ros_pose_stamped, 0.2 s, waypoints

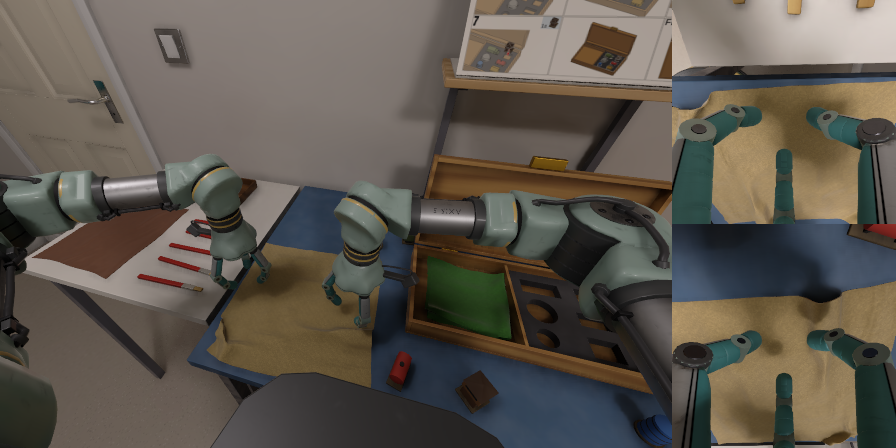R 419 69 49, 0 4 -100, -85 53 2, 50, tips 0 -33 147, 29 17 146, -29 17 146. L 429 316 51, 0 -3 -100, 88 47 -2, 49, tips 0 33 146, 28 -16 146, -28 -16 146. Base. Head 15 40. Camera 108 24 526, 74 20 -65, 26 -97 0
right_pose: {position: {x: 0.4189, y: 0.0695, z: 0.0489}, orientation: {x: -0.486, y: 0.874, z: 0.016, w: 0.009}}
right_gripper: {position: 0.0501}
right_thumb: {thumb_x: 0.0000, thumb_y: -0.0327, thumb_z: 0.1466}
right_index: {index_x: 0.0289, index_y: 0.0167, index_z: 0.1464}
right_middle: {middle_x: -0.0285, middle_y: 0.0166, middle_z: 0.1464}
left_pose: {position: {x: 0.4290, y: 0.3159, z: 0.0514}, orientation: {x: 0.512, y: 0.859, z: -0.015, w: 0.009}}
left_gripper: {position: 0.0493}
left_thumb: {thumb_x: 0.0000, thumb_y: 0.0326, thumb_z: 0.1460}
left_index: {index_x: 0.0284, index_y: -0.0161, index_z: 0.1465}
left_middle: {middle_x: -0.0284, middle_y: -0.0161, middle_z: 0.1464}
base: {forward: 0.0000, left: 0.0000, turn_left: 0.000}
head: {pan: 0.261, tilt: 0.697}

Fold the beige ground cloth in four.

right_pose: {position: {x: 0.4196, y: 0.0694, z: 0.0487}, orientation: {x: -0.485, y: 0.874, z: 0.015, w: 0.009}}
right_gripper: {position: 0.0503}
right_thumb: {thumb_x: 0.0000, thumb_y: -0.0328, thumb_z: 0.1465}
right_index: {index_x: 0.0289, index_y: 0.0169, index_z: 0.1467}
right_middle: {middle_x: -0.0294, middle_y: 0.0161, middle_z: 0.1470}
left_pose: {position: {x: 0.4293, y: 0.3160, z: 0.0514}, orientation: {x: 0.512, y: 0.859, z: -0.015, w: 0.010}}
left_thumb: {thumb_x: 0.0000, thumb_y: 0.0318, thumb_z: 0.1460}
left_index: {index_x: 0.0281, index_y: -0.0159, index_z: 0.1464}
left_middle: {middle_x: -0.0285, middle_y: -0.0161, middle_z: 0.1463}
base: {forward: 0.0001, left: -0.0001, turn_left: 0.000}
